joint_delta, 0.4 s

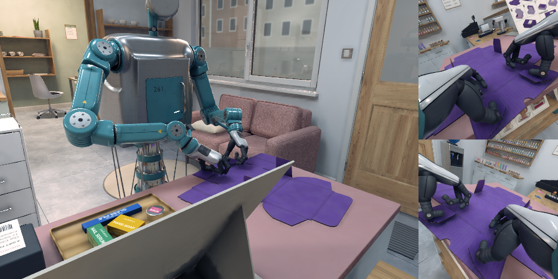R joints 43 38 -69 108 24 -45 68, 456 -46 808, -4 43 -90, 97 22 6, 22, tips 18 21 106, 17 72 108, 6 43 74. L joints 13 16 -27 110 24 -60 28, 450 61 808, -2 -43 -90, -98 19 -6, 24, tips 18 -20 106, 17 -74 108, 6 -44 74. Torso joints 306. Base. Camera 1011 -741 1223, -62 72 -31, 76 65 2

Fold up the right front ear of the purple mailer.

R541557490589519482429479t500517496i503483494m500500497 L511496501531494464512499t498500503i500500500m500500500 B500500500
